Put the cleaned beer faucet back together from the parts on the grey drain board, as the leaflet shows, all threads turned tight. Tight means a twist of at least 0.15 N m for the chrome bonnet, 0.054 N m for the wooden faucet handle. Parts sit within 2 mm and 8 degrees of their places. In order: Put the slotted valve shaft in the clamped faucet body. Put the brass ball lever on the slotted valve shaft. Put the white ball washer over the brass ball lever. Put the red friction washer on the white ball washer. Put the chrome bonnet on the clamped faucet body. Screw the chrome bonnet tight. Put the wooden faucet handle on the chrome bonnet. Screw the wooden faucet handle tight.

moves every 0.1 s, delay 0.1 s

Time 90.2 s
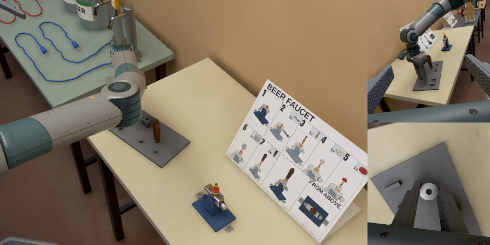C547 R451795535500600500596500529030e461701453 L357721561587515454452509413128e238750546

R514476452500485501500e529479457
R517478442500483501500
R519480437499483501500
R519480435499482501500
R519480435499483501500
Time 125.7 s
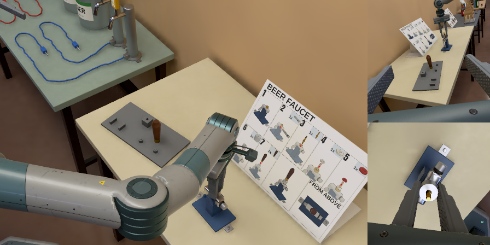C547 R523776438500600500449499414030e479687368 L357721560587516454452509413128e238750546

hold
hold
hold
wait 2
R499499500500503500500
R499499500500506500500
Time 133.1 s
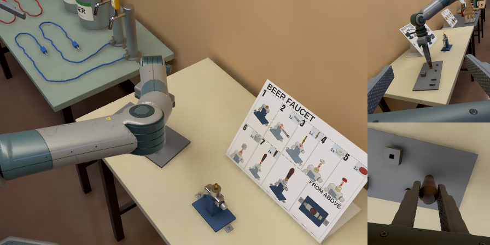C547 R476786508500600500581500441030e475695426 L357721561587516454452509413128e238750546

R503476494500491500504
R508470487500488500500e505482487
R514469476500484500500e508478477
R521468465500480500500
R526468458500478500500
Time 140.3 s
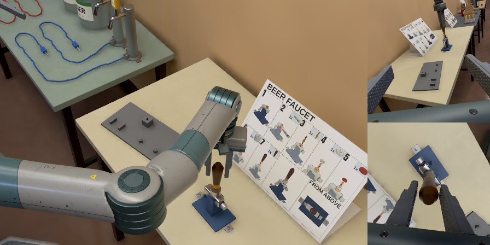C547 R523754438500600500400500499041e478677366 L357721560587516454452509413128e238750546

R500500500500436500500
R500500499500435500500e500501501
R499500499500434500500
R499499499500434500500
R499499499500434500500
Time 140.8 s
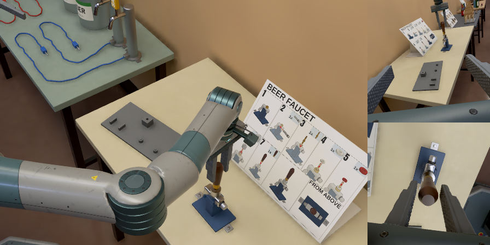C547 R523754438500600500442500419041e478678366 L357721560587516454452509413128e238750546

R499499499500434500500
R499499499500434500500
R499499500500434500500e501500503
R499499500500434500500
R500499500500434500500
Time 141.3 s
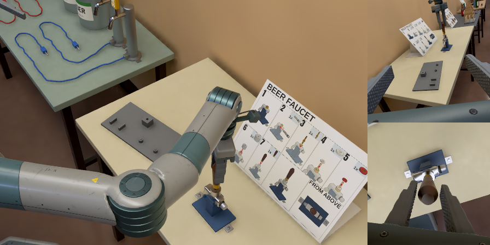C547 R523754438500600499533499406041e478679366 L357721560587516454452509413128e238750546

R499499499500434501500
R499499499500434501500
R499499499500434501500
R499500499500434500500e500500501
R499499499500434500500
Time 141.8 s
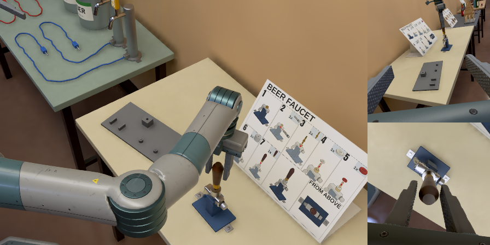C547 R523754438500600499596500473041e478680366 L357721560587516454452509413128e238750546

R499499499501434500500
R499499499500434501500
R499500499500434501500
R500499499500434500500
R500499499500434500500e500501501
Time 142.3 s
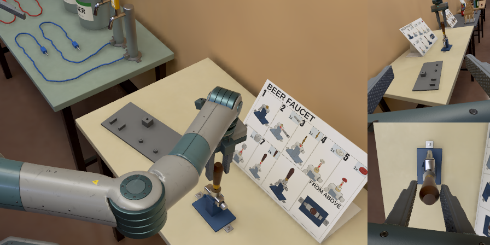C547 R523754438499600500578501563041e478681366 L357721560587516454452509413128e238750546

R499499499500434500500
R499499499500434500500
R499499499500434500500
R499499499500434500500e501499503
R499499499500434500500
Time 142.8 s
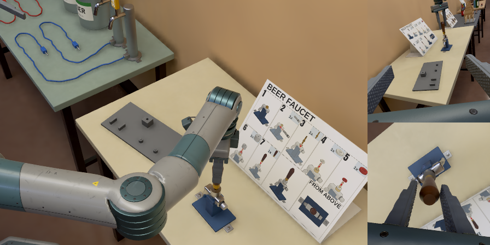C547 R523754438500600500493500600041e478681365 L357721560587516454452509413128e238750546

R499499500500434500500
R499499499500438500500
R499499499500455500500
hold
hold
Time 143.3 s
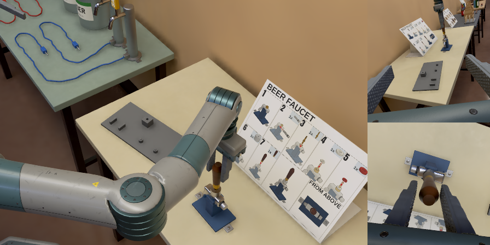C547 R523754438500600500426500567041e478682365 L357721560587516454452509413128e238750546

hold
hold
R499500499500521500483
R499500499500543500500
R499500499500560500500e501496504
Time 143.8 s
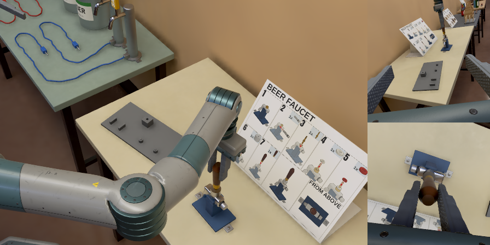C547 R523754438500600500439500579030e478682365 L357721560587516454452509413128e238750546

R499500499500565500500
R500500499500565500493
R500500499500566500500
R500500499500566500500
R500500499500566500500
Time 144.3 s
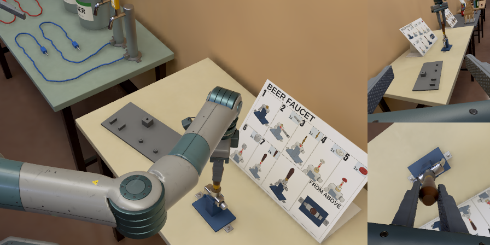C547 R523754438499600500528501596030e478681366 L357721560587516454452509413128e238750546

R500500499500566500500
R499500499500566499500e500497501
R499500499500566499500
R499500499500566499500
R500500499500566500500
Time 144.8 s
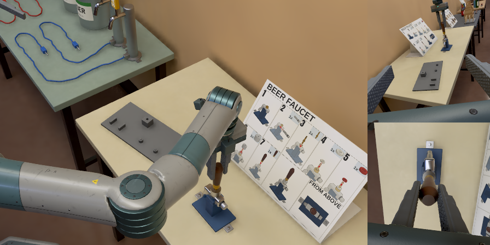C547 R523754438500600500595500532030e478680366 L357721560587516454452509413128e238750546

R500500499500566500500
R500500499500566500500e500496502
R500500499500566499500
R500500499500566499500
R500500499500566499500
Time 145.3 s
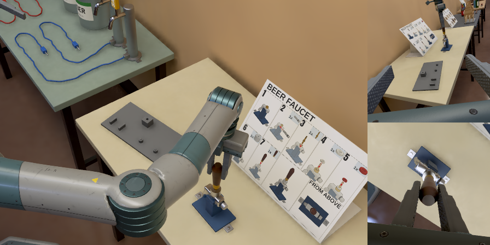C547 R523754438499600500581501441030e478679366 L357721560587516454452509413128e238750546

R500500498500566499500
R500500498500566499500
R499500498499566499500e500496502
R499500498499566500500
R499500498499566500500
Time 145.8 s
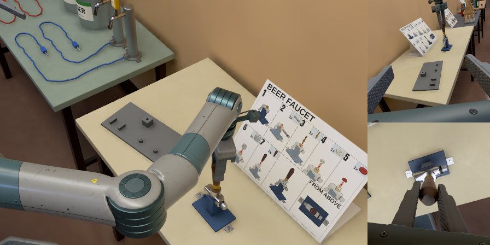C547 R523754438500600501498501400030e478679365 L357721560587516454452509413128e238750546

R499500498499566500500
R499500498499566500500
R499500498499566500500
R499500499500566500500e501495505
R499500499500566501500
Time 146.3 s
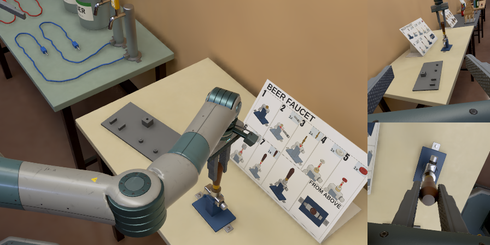C547 R523754438501600500417501444030e478678365 L357721560587516454452509413128e238750546

R499500499500566501500
R499500499500562501500
R499499499500545500500
hold
hold
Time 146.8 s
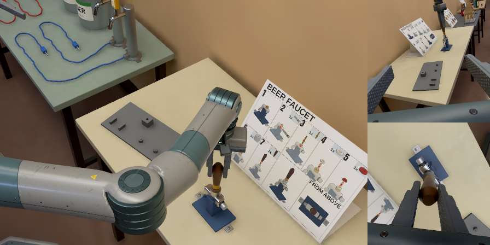C547 R523754438500600500401500517030e478677366 L357721560587516454452509413128e238750546

hold
hold
R499499500500479500511
R499499500500458500500
R499499499500441500500
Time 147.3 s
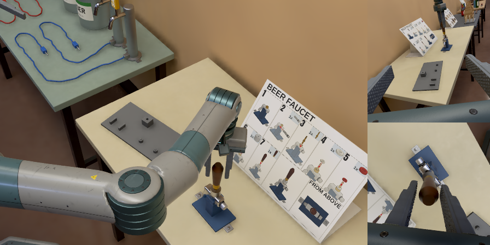C547 R523754438500600500400500500041e478677366 L357721560587516454452509413128e238750546

R500499499500435500500e501500503
R499500499499434500500
R499499499499434500500
R499499499500434500500
R499499499500434500500
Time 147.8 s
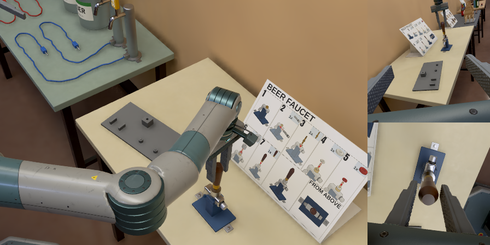C547 R523754438500600499442500419041e478678366 L357721560587516454452509413128e238750546

R499500499500434500500
R499499499500434500500
R499499499500434500500e501499503
R500499500500434500500
R500499500500434500500
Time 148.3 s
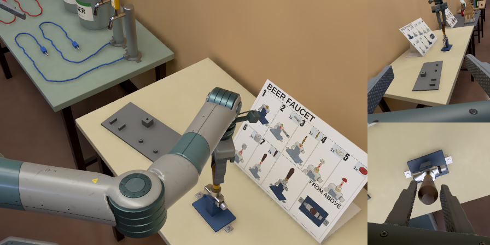C547 R523754438500600500533500406041e478679366 L357721560587516454452509413128e238750546

R499499499500434500500
R499499499500434500500
R499499499500434500500
R499499499500434500500
R499500499500434500500e501499503
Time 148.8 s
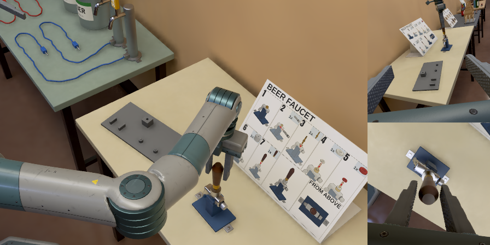C547 R523754438500600500596500473041e478680365 L357721560587516454452509413128e238750546

R499500499500434500500
R499499499500434500500
R499499499499434500500
R499499499499434500500
R500499499500434500500
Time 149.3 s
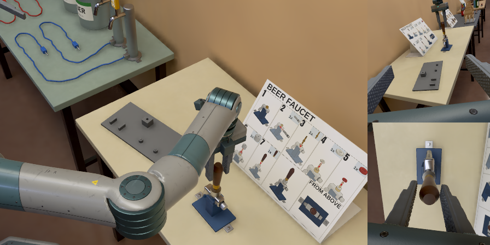C547 R523754438500600500577500563041e478680365 L357721560587516454452509413128e238750546

R500499499500434501500
R499499499500435501500e501499504
R499499499499435500500
R499499500500434500500
R499499499500434500500
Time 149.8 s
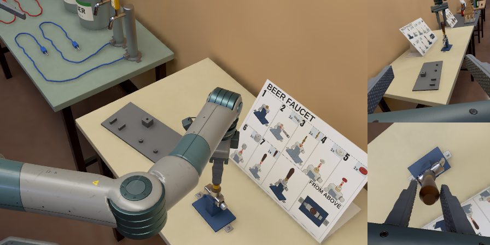C547 R523754438500600500493500600041e478681366 L357721560587516454452509413128e238750546

R499499499500434500500
R499499499500438500500
R499499499500455500500
hold
hold
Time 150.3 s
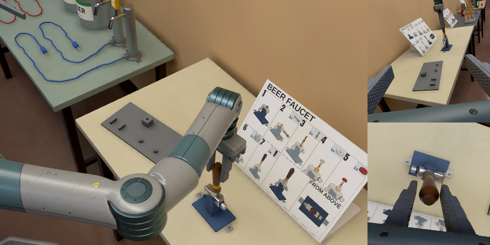C547 R523754438500600500426500567041e478682365 L357721560587516454452509413128e238750546

hold
hold
R500499499500521500483e501496504
R500499499500542500500
R499499500500559499500
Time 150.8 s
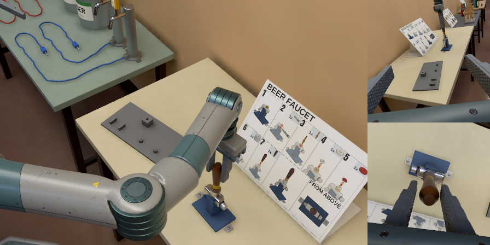C547 R523754438500600499439500579030e478681366 L357721560587516454452509413128e238750546

R499499500500565499500
R499499500500566499500
R499499499501566500493
R499499499501566500500e500497501
R499499499501566500500
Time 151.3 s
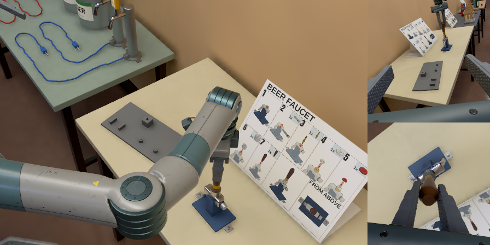C547 R523754438500600499528501596030e478681366 L357721560587516454452509413128e238750546

R499499499500566500500
R500499499500566499500
R500499499500566499500
R500499499500566499500
R500499499500566499500e500498501
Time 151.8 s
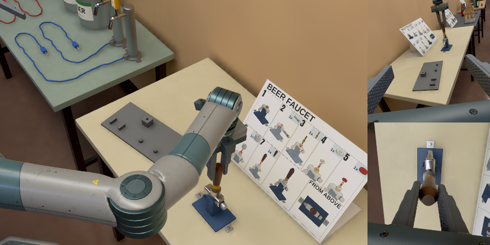C547 R523754438499600499595501532030e478681366 L357721560587516454452509413128e238750546

R500499499500566499500
R500499499500566499500
R500499499500566499500e500497501
R500499499500566499500
R500499499500566499500
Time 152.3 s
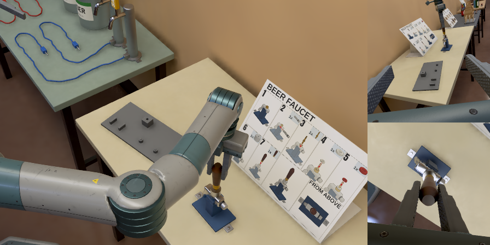C547 R523754438499600500581501441030e478680366 L357721560587516454452509413128e238750546

R500499499500566499500
R500499499499566499500e500498502
R500499498499566499500
R499499498499566499500
R499499498499566499500e500496502
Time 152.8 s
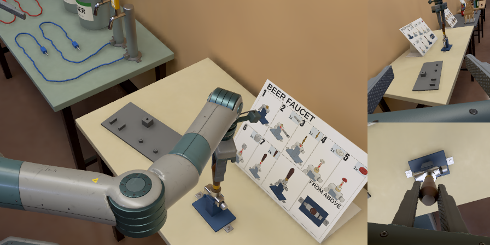C547 R523754438500600501498501400030e478679365 L357721560587516454452509413128e238750546

R499499498499566500500
R499499498499566500500
R499499499499566500500
R499499499499566500500e501495506
R499499499500566500500
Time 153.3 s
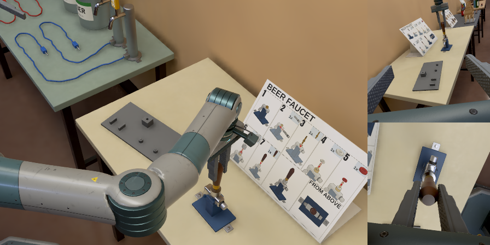C547 R523754438501600500417500444030e478678366 L357721560587516454452509413128e238750546

R499499499500566500500
R499499499500562500500
R499499499500544500500
R499499499500524500500
hold
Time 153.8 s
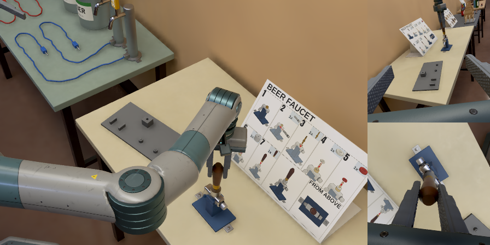C547 R523754438500600499401500516030e478677366 L357721560587516454452509413128e238750546

hold
hold
hold
R499499499500479501511
R499499499500458501500
R499499500500441501500
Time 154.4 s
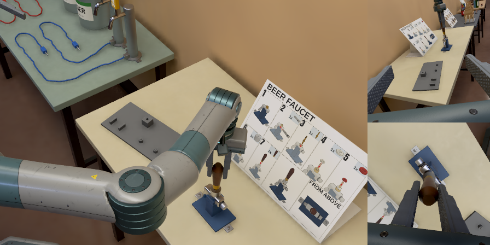C547 R523754438500600499400500508041e478677366 L357721560587516454452509413128e238750546

R499499499500435500500e500500501
R499500499500434500500
R499499499500434500500
R499499499500434500500
R500499499500434500500
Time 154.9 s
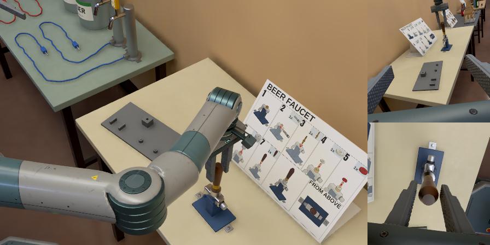C547 R523754438500600499434499425041e478678366 L357721560587516454452509413128e238750546

R499499499500434500500
R499499499500434500500e501502502
R499499499500434500500
R499499499500434500500
R499499499500434501500
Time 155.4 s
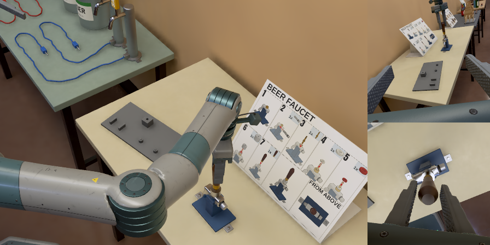C547 R523754438500600499524499403041e478679366 L357721560587516454452509413128e238750546

R499499499500434501500e501501503
R500499500500434500500
R500499500500434500500
R499499499500434500500
R499500499500434500500
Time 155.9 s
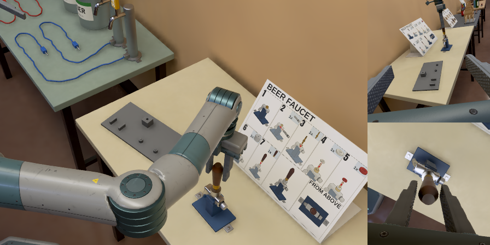C547 R523754438500600499593500464041e478680366 L357721560587516454452509413128e238749546

R499499499500434500500e500500501
R499499499500434500500
R499499499500434501500
R499499500500434501500
R499499499499434500500
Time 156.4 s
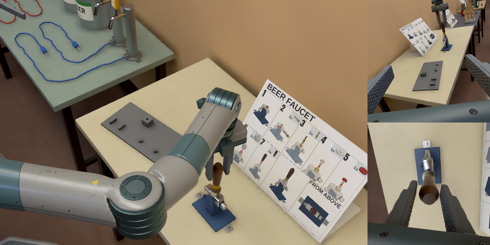C547 R523754438500600500583500556041e478681365 L357721560587516454452509413128e238750546

R499499499500434500500e501499503
R499499499500434500500
R499499499500434500500
R500499499500434500500
R499499499499434500500
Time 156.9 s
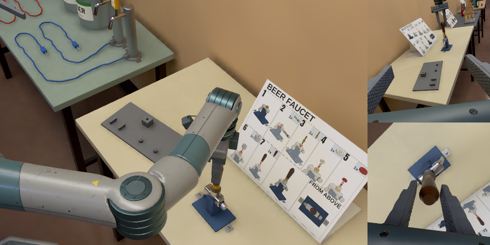C547 R523754438500600500502500600041e478681365 L357721560587516454452509413128e238750546

R499500499499434500500
R499500500500438500500
R499499499500456500500e501498503
R500499499500476500500
hold
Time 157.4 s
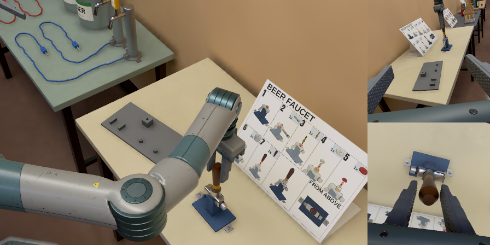C547 R523754438500600500427500569041e478681365 L357721560587516454452509413128e238750546

hold
R499499499
hold
R499499499500512500483
R499499499500532500500
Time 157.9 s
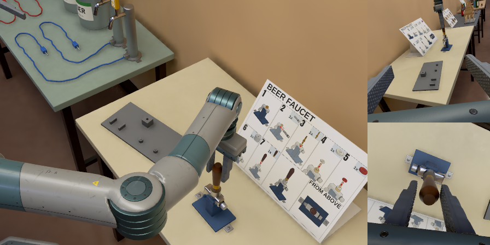C547 R523754438500600500426500568030e478681365 L357721560587516454452509413128e238750546

R499499499500551500500
R499499499500562500500
R499499499500565500493
R499499499501566499500e501499502
R499499499500566499504
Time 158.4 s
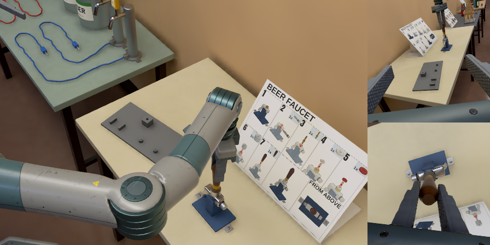C547 R523754438500600499500501600030e478681366 L357721560587516454452509413128e238750546

R499499499500566499500
R499499500501566499500
R500499500501566499500e500498501
R500499499501566499500
R500499499501566499500
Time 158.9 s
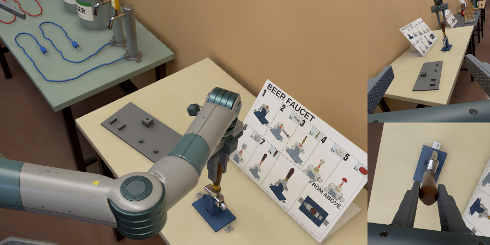C547 R523754438500600499582501557030e478681366 L357721560587516454452509413128e238750546

R500499499501566499500
R500499499500566499500e500496502
R500499499500566499500
R500499499500566499500
R500499499500566499500
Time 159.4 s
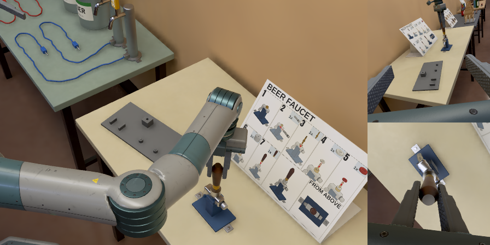C547 R522754438499600499594501466030e478680366 L357721560587516454452509413128e238750546

R500499499500566498500
R500499499500566498500
R500499499499566499500e500495503
R500499498499566499500
R500499498499566500500
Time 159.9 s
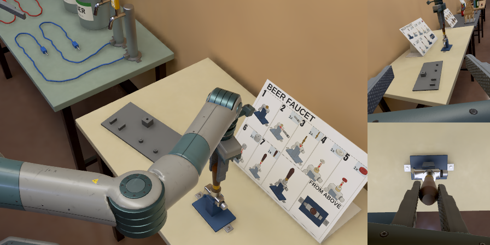C547 R523754438500600500526500404030e478679366 L357721560587516454452509413128e238750546

R499499498499566499500
R499499498499566500500
R499499498499566500500
R499499498500566500500e501497504
R499499499500566500500
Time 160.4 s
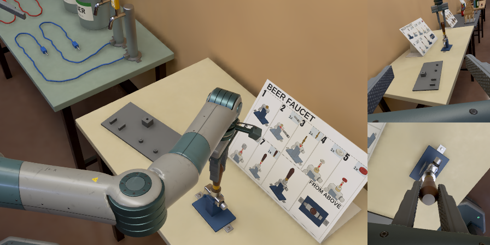C547 R523755438500600500436500423030e478679366 L357721560587516454452509413128e238750546

R499499499500566500500
R499499499500566500500
R499499499500566500500
R499499499500555500500e501497504
R499499499500535500500
